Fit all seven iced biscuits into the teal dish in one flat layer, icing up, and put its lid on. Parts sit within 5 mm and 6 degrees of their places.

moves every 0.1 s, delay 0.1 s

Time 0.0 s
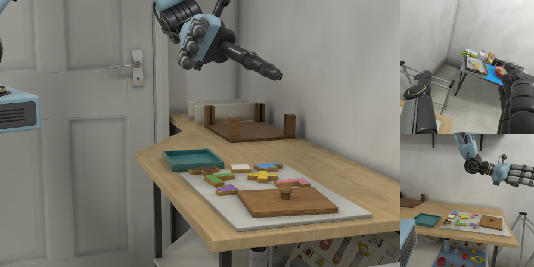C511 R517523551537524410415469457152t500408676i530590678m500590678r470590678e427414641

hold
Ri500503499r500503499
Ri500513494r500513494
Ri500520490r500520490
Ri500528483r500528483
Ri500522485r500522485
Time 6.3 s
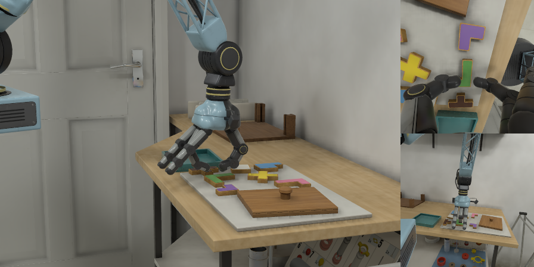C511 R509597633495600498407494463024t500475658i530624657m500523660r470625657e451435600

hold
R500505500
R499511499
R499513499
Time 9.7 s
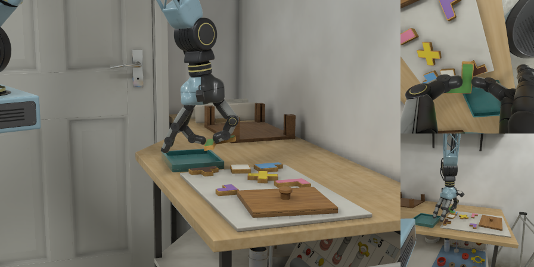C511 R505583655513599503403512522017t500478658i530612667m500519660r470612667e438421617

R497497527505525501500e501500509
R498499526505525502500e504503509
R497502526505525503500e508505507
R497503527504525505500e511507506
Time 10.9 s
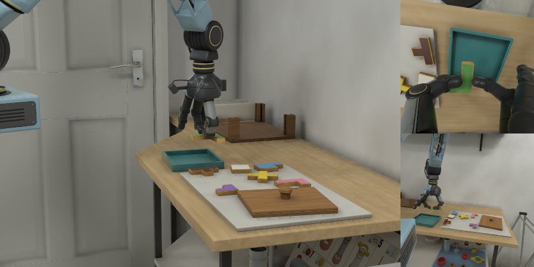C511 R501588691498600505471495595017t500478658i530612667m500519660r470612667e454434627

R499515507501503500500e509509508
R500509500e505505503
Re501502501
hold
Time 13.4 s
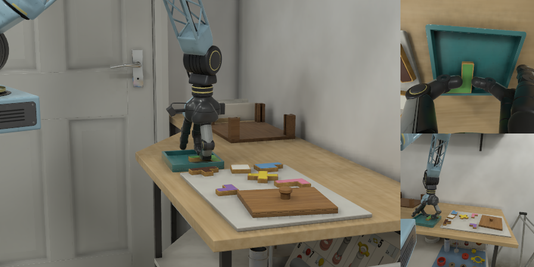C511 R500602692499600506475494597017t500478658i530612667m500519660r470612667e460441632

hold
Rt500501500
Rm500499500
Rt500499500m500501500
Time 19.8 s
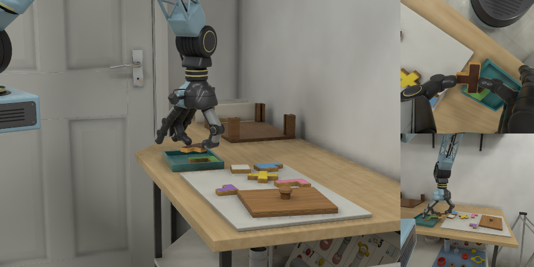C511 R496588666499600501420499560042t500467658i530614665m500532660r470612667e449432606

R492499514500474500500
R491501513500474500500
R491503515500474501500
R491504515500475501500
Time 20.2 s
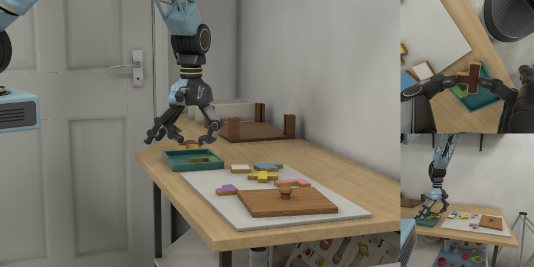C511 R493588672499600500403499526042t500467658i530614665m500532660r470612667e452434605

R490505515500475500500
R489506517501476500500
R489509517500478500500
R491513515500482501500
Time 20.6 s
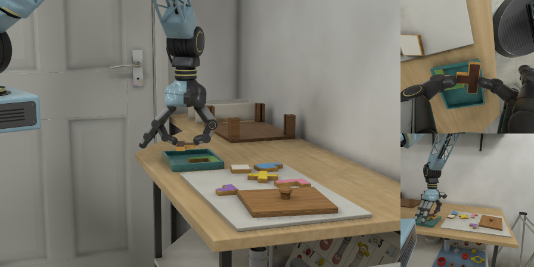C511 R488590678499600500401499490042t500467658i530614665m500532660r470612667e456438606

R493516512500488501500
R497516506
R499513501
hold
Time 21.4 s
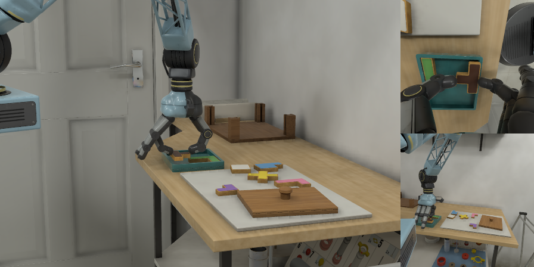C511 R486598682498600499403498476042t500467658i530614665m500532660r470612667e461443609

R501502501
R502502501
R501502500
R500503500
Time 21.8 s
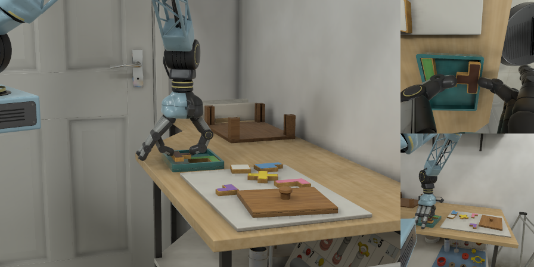C511 R487598682498600499403498476042t500467658i530614665m500532660r470612667e461444609

R500504500
R500504500
R500504500
R499504499
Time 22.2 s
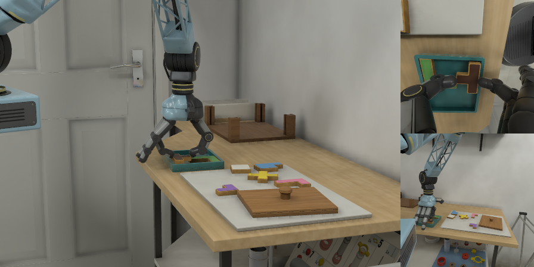C511 R487600682498600499403498476042t500467658i530614665m500532660r470612667e462445610

R499504499
R498503499
hold
hold
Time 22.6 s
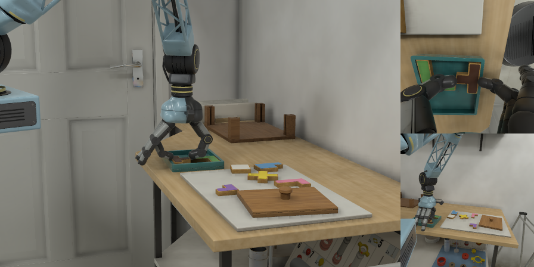C511 R486602682498600499403498476042t500467658i530614665m500532660r470612667e463445610

hold
Rt500501500m500499500r500503498
Rt500501500m500499500r500501500
Rt500499500m500501500
hold
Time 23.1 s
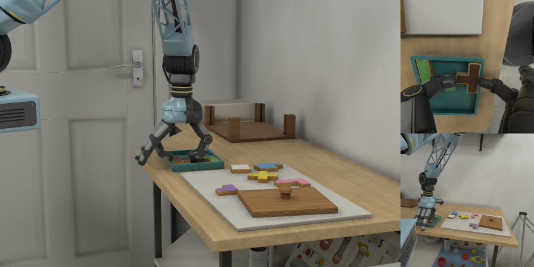C511 R486602682498600499403498476042t500467658i530614665m500532660r470613667e463445610

Rt500498500m500502500
Rt500497500i500502499m500502500r500502499
Ri500506496m500501500r500507495
Ri500507495r500509493
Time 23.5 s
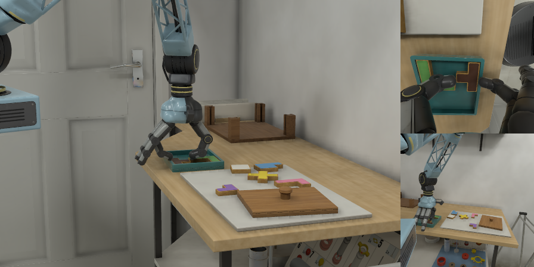C511 R486601682498600499403498476046t500464658i530616663m500534660r470615665e463445610

Ri500507495r500508493
Ri500505496r500506495
Ri500503497
Rr500505496
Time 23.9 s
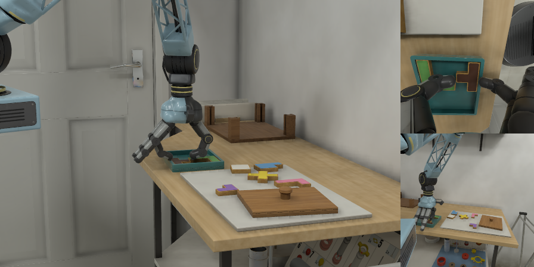C511 R486601682498600499403498476047t500464658i530622659m500534660r470622660e463445610

Ri500504496r500503497
R500493500i500505496m500501501
R500480499500499499500e490490491
R503468491501499497500i500504496e478478484
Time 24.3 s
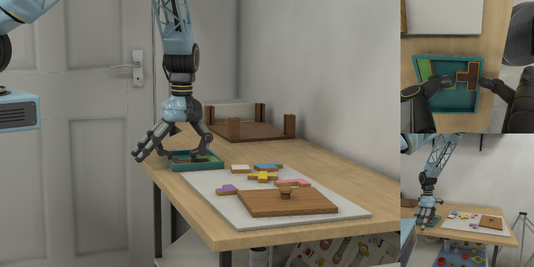C511 R486598682499600499403498475047t500464658i530624658m500535661r470625657e461443609

R509463476503500493500i500501499e464468477
R515465460504500489500e454462474
R518473449504499485500e451462477
R520482444502498485500e456469482
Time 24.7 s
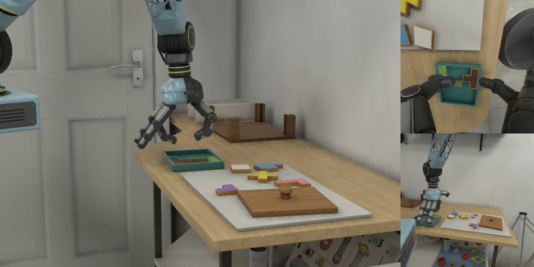C511 R491585670510599503404511475048t500464658i530625657m500535661r470625657e449432602

R521488443500498488500
R523492442498499493500
R524497441497499498500
R525503442496499504500
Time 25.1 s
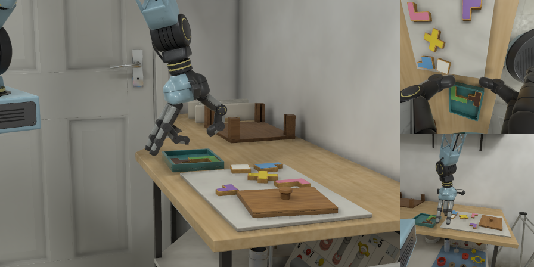C511 R502580643524597503407524472048t500463658i530625657m500535661r470625657e432424590

R525507444496499510500
R524510447497499514500
R524514448498499515500
R521519453499499514500
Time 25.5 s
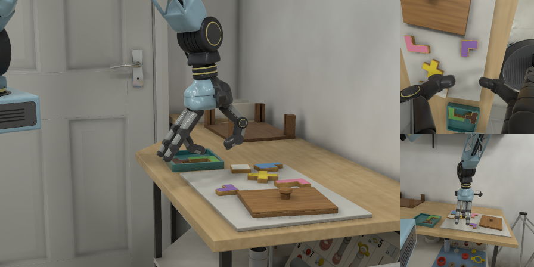C511 R510583623510600500405509470048t500463658i530625657m500535661r470625657e435433575

R516525465499500509500
R509526480499500505500e516528486
R504523492
R501517498
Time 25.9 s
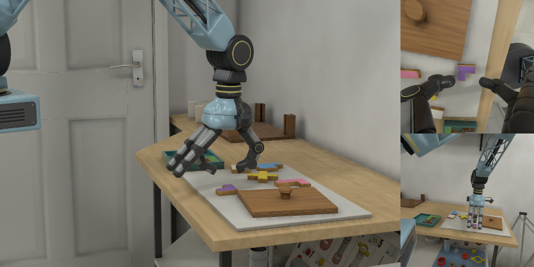C511 R516594610497600499405497469048t500463658i530625657m500535661r470625657e444450562

R500509501
hold
hold
R500505501500501500500
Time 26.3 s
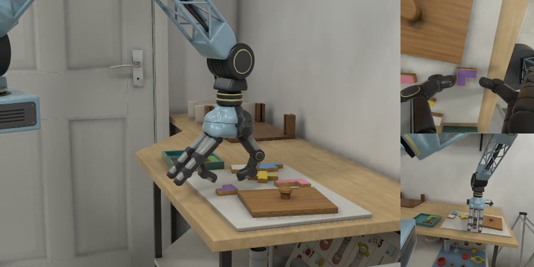C511 R516597610497600499405497469048t500463658i530625657m500535661r470625657e445451562

R500511502500502500500
R500512501
R500510501
R500507501
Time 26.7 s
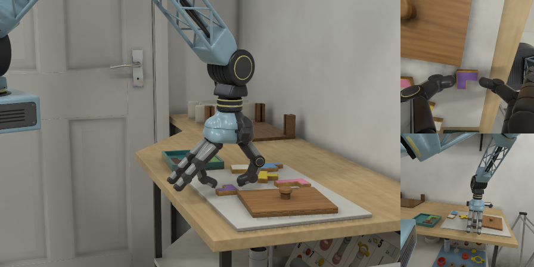C511 R516601610497600499404497471048t500463658i530625657m500535661r470625657e447454563

R500506500
hold
hold
hold
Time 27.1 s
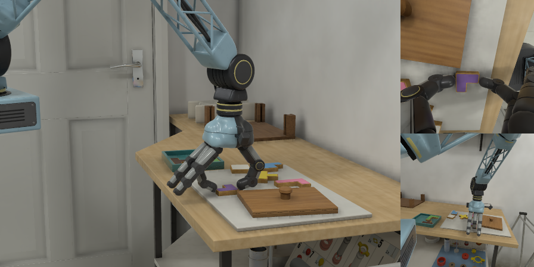C511 R516603610497600499404497471048t500463658i530625657m500535661r470625657e448455563

Rt500503500m500497499
Rt500504500m500495499
hold
Rm500499500
Rt500503499i500499501m500498499r500498502
Ri500496503m500498499r500495505
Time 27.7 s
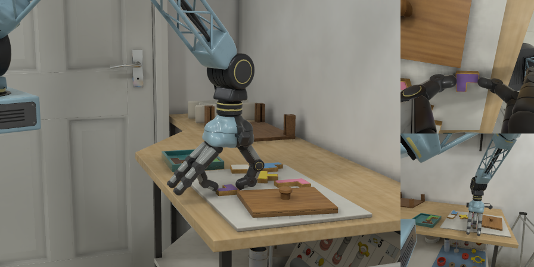C511 R516602610497600499404497471042t500466658i530625657m500532660r470625657e448454563

Ri500495504m500497499r500493506
Ri500495504
Ri500494505
Ri500494504r500497502
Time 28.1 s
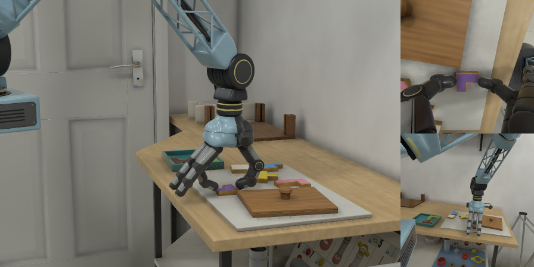C511 R516602610497600499404497471042t500467658i530619661m500532660r470618663e448454563

Ri500495503r500497502
R500493500r500496502
R500481500
R497468508500496497500
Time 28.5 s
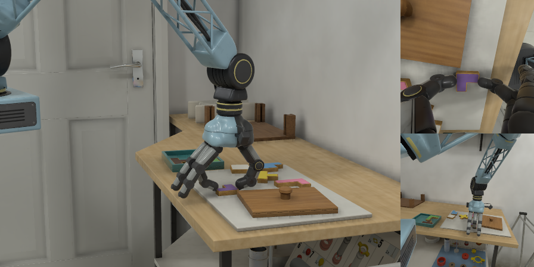C511 R516601610497600499404497471042t500467658i530613665m500532660r470614665e446452563

R491462521500489494500
R487466530499482492500
R486476534499478491500
R487485534499475491500
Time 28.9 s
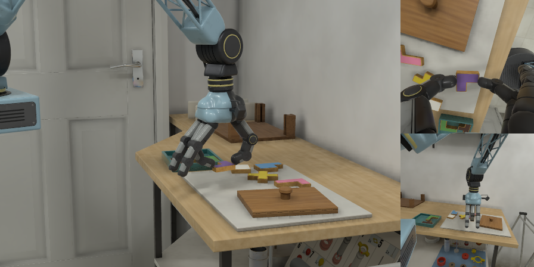C511 R513588617505600498410504457042t500467658i530613665m500532660r470613665e439442566

R487490532498475492500
R488492530498475492500
R489494528497475493500
R489495526497474493500e497492508
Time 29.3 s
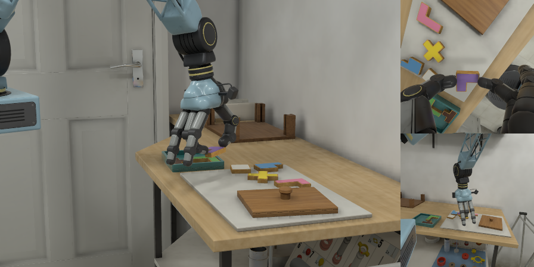C511 R508583632519598500435513425042t500467658i530613665m500532660r470613665e435433574

R489496526497474494500e498494508
R489497525496474495500e500495509
R490498525495474495500e502496509
R490498524495474496500e503498508
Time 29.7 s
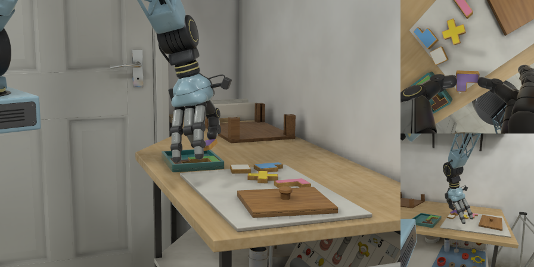C511 R503581643527596503470511405042t500467658i530613665m500532660r470613665e435431578

R491498523495475497500e504500507
R491499524495475498500e506502506
R492500524494474499500e508503506
R492500523494474499500e508503507
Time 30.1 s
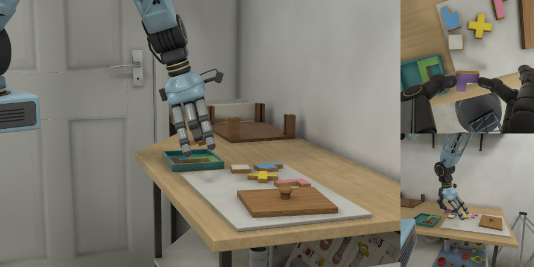C511 R500580652529595505502505400042t500467658i530613665m500532660r470613665e437431580

R491500523494474499500e508503507
R491500523494474499500e509504507
R491500524494474499500e510505507
R491500524494474499500e510506507
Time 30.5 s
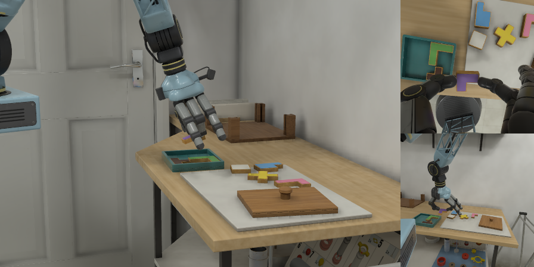C511 R496580663528596508544494410042t500467658i530613665m500532660r470613665e441433584

R491501524494474500500e511507507
R491501524494474501500e514509507
R492501525494474502500e516511507
R492501525494474502500e517513507
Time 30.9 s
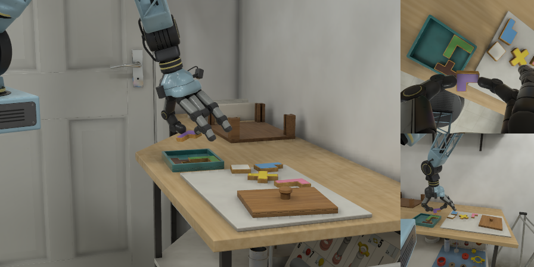C511 R492581673525596509574487434042t500467658i530613665m500532660r470613665e447436587

R491503525494475503500e519516508
R491503526494475504500e521518510
R491504528494474505500e523520512
R491505529494474505500e525522515
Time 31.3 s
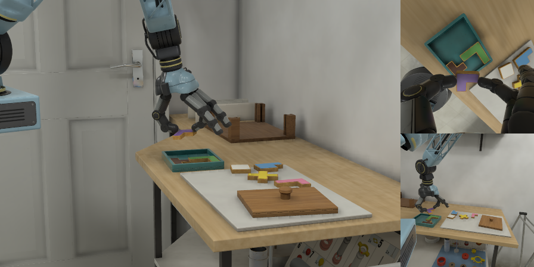C511 R489582683518598508592486463042t500467658i530613665m500532660r470613665e453441590

R490507531494474505500e526524518
R489509533494475505500e527525522
R488512535495476505500e528528527
R489517532496479504500
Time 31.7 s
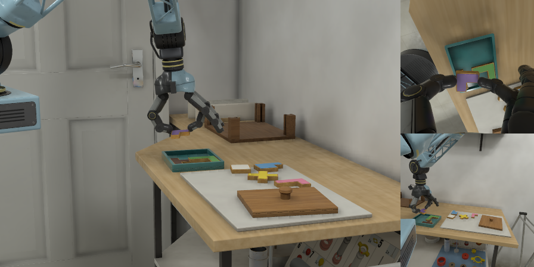C511 R484585697507600504600493505042t500467658i530613665m500532660r470613665e466453600

R491525525497485503500
R494526516498492502500
R497523507
R499515501
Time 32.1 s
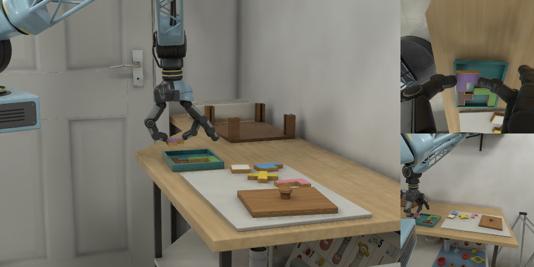C511 R481595706502600501597498524042t500467658i530613665m500532660r470613665e474463609

hold
hold
hold
hold
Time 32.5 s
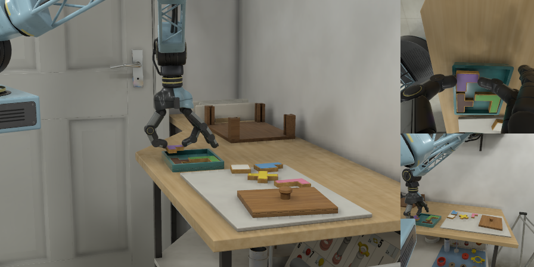C511 R480598706502600501597498524042t500467658i530613665m500532660r470613665e475464610

R500500500
R499501501500499499500
R499502502499499499500
R499502501
R499502500
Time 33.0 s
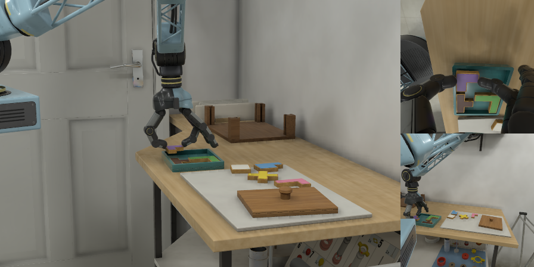C511 R480598707503600500597497525042t500467658i530613665m500532660r470613665e475464611

R500503499
R500504500
R500504501
R499504500
